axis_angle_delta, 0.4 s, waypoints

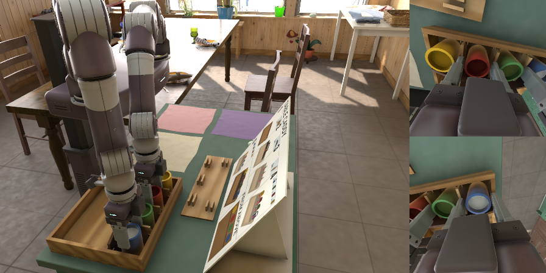R 273 -424 934, 0 0 -100, 7 -100 0, 63. L 259 -273 933, 0 0 -100, 9 -100 0, 63. Base. Camera 634 -872 1538, -28 81 -52, 95 32 -2

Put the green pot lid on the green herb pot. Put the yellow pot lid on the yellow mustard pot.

right position: 0.0 0.0 0.4; rotation: -0.98 -0.19 -0.08 0.1
left position: 0.0 0.0 0.6
base: 0.0 0.0 0.0
